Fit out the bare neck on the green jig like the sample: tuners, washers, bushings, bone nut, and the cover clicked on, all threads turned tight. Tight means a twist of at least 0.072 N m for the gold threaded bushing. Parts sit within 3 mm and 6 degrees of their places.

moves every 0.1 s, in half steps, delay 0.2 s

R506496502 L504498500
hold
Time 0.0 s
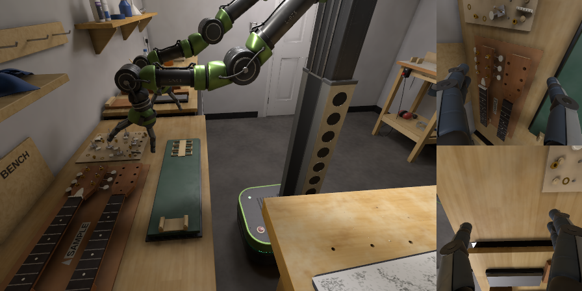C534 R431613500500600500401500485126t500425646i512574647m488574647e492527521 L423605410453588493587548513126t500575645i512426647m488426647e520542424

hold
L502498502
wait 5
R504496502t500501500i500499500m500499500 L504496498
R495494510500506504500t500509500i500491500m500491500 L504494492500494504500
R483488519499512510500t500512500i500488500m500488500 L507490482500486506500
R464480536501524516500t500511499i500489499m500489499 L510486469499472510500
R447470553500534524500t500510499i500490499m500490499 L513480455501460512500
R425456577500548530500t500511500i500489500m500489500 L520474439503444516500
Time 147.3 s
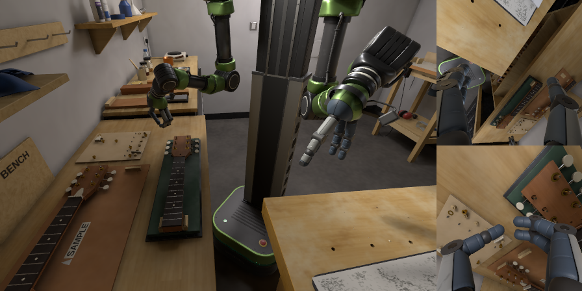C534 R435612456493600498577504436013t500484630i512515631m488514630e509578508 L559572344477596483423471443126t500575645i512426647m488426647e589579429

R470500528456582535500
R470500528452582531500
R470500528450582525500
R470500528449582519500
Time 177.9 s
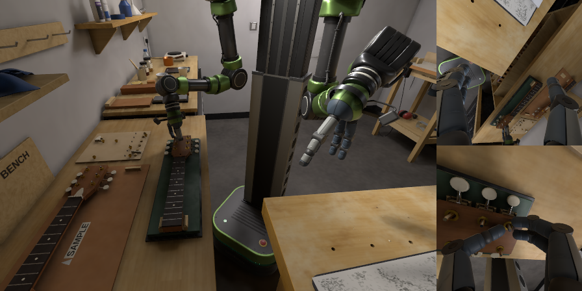C534 R451628454491598517453481586011t500484629i512512631m488513631e518577510 L559572344477596483423471443126t500575645i512426647m488426647e589579429

R500472502
R483458509498508498500t500499501i500502500m500502500
R456450525494518496500t500502500
R423458543490530493500
R398472558488538493500
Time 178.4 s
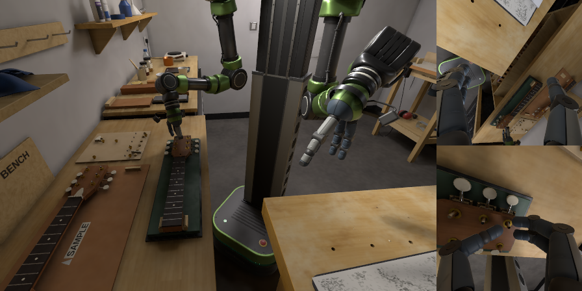C534 R451625454491598516453481586014t500482630i512513631m488513631e517577509 L559572344477596483423471443126t500575645i512426647m488426647e589579429

R386486565489542491500
R379494569489544491500
R377496568489544489500
R377498570489546489500
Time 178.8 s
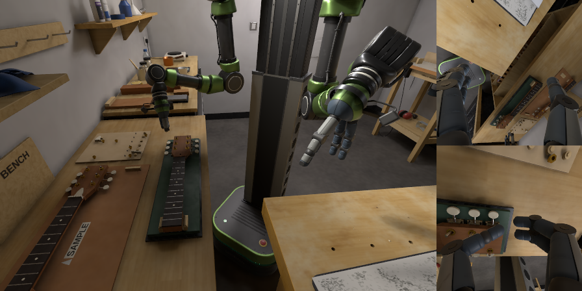C534 R437620461498599512469488594014t500484629i512515631m488515631e512578501 L559572344477596483423471443126t500575645i512426647m488426647e589579429

R390514563491542489500
R413542553493534492500
R442564534496522494500
R471568520498512498500
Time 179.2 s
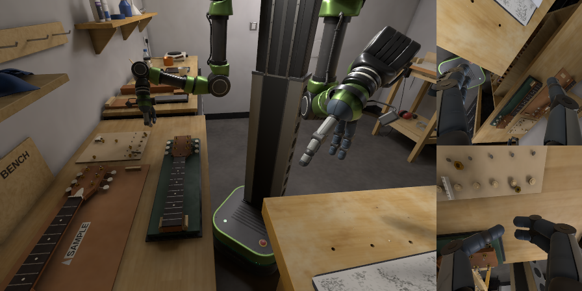C534 R418620471506600505493496600014t500484629i512515631m488515631e498580496 L559572344477596483423471443126t500575645i512426647m488426647e589579429

R489556509
R500540504
R502524500
R502512500
